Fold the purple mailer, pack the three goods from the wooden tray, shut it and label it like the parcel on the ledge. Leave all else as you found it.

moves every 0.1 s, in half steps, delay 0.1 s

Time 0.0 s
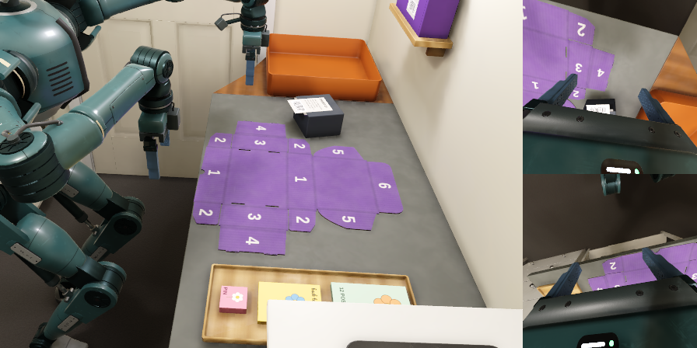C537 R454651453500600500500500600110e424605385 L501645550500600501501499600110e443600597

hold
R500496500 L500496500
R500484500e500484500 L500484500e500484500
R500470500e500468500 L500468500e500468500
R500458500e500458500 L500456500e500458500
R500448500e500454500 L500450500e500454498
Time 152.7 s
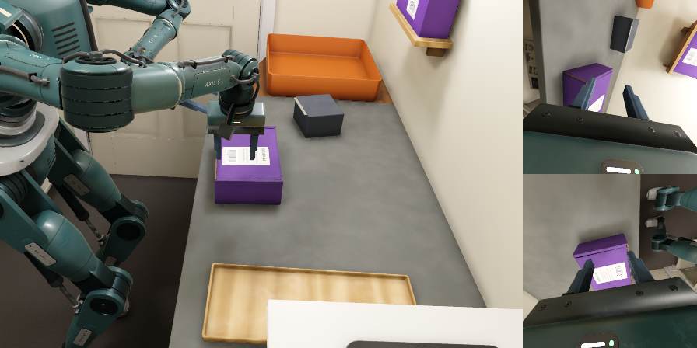C537 R494647452499599514400500495060e452574385 L477653522591541505541409502050e442617592

hold
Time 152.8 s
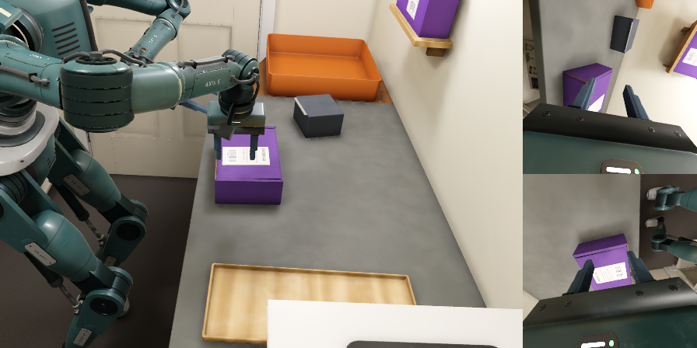C537 R494647452499599514400500495060e452574385 L477653522591541505541409502050e442617592

done
